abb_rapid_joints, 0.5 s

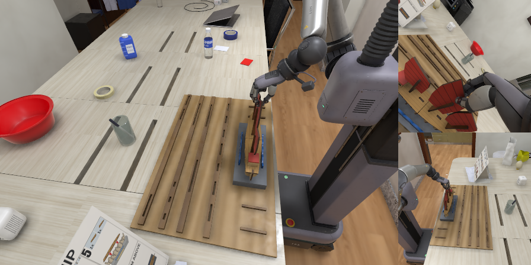R joints 151 10 73 120 -77 -68 104, 350 104 268, 4 0 -100, 100 1 4, 0, tips 12 32 104, 20 45 105, 5 46 105, -8 36 46. Torso joints 691. Base. Camera 418 669 711, 17 -67 -73, -98 -19 -5
MoveAbsJ [151.0,10.2,72.6,120.0,-76.9,-68.0,103.7], vmax, fine, tool0;
g_MoveTo 0.3;
Set_thumb [12.0,32.4,103.9];
Set_index [19.5,45.2,104.9];
Set_middle [4.8,45.5,104.9];
Set_ring [-8.2,36.5,46.5];
Set_torso [690.7];
Set_base [0.0,0.0,0.0];

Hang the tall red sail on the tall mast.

MoveAbsJ [150.4,9.2,71.4,121.2,-78.7,-66.6,106.0], vmax, fine, tool0;
g_MoveTo 0.0;
Set_thumb [13.3,45.1,99.2];
Set_index [18.9,39.4,103.1];
Set_middle [4.6,40.4,102.4];
Set_ring [-8.2,36.6,46.5];
Set_base [0.0,0.1,0.0];
